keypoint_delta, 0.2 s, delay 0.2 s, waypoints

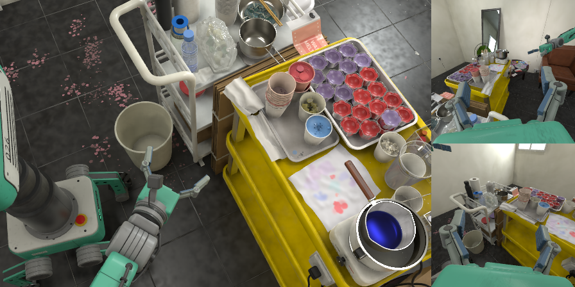R -62 858 355, 35 28 89, 89 18 -41, 116. L -208 765 807, 72 7 -69, -67 -20 -72, 116. Camera 1116, 2 90 43, 100 -2 0

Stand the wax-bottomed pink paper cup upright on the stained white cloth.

R545497574529523499514514469 L500500500500500499500499499
